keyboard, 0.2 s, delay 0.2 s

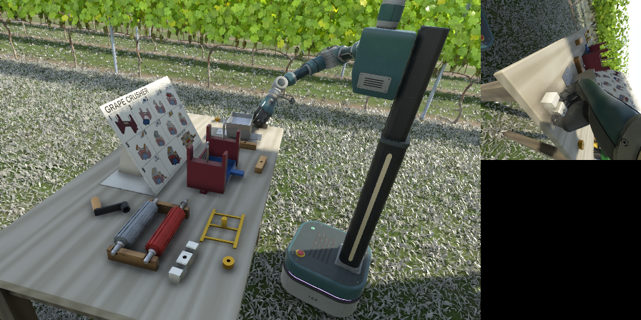R 140 526 1352, -48 88 4, -8 0 -100, 24, tips 15 27 125, 21 66 125, 4 65 125, -13 63 122, -28 64 109. Base. Camera 1325, 4 48 88, 100 -8 0

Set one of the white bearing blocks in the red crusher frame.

> x17 thumb -1 -4 2 ring 0 -1 0
